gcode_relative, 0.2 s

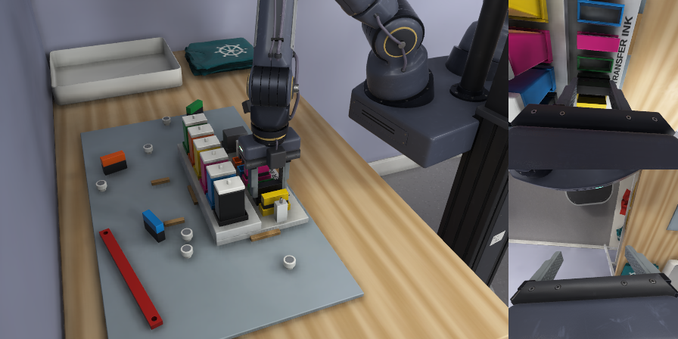R 308 25 381, 0 0 -100, 0 100 0, 110. L -22 559 55, 0 0 -100, -16 -99 0, 51. Base. Camera -651 952 644, 70 -40 -59, -50 -87 0

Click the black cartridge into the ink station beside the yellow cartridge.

T1 G91 G1 X-0.2 Y0.6 Z0.0
T2 G91 G1 X-0.4 Y0.7 Z2.2 A0.1 B0.0 C0.1 S62.0
